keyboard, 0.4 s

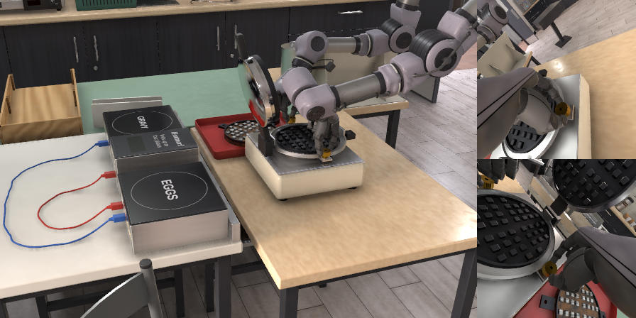R 150 617 1507, 0 100 0, -76 0 -65, 8, tips 11 30 124, 22 62 125, 5 44 63, -12 42 56, -27 39 52. L 223 617 1283, 0 100 1, -65 1 -76, 11, tips 16 -28 124, 22 -64 125, 5 -45 63, -12 -43 55, -28 -40 51. Base. Camera 747, 0 45 89, 100 0 0

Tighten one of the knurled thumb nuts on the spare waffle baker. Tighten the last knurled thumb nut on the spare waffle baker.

R> d2 s2 q11 thumb -9 -19 6 index 1 16 5 ring 0 -1 1 little 0 -1 1 L> a1 f1 s1 q12 thumb -1 13 4 index 1 -12 3 little 0 1 0
